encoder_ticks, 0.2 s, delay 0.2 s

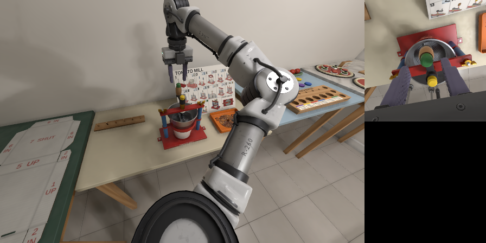R joints 40 114 -73 81 -68 108 -152, 761 49 315, 1 1 -100, 35 -94 0, 48. Torso joints 533. Camera 251 4 566, 70 4 -71, 5 -100 0
2501,3343,1217,2969,1274,3281,316,48,533

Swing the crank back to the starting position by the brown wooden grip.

2518,3320,1190,3017,1258,3243,328,44,534
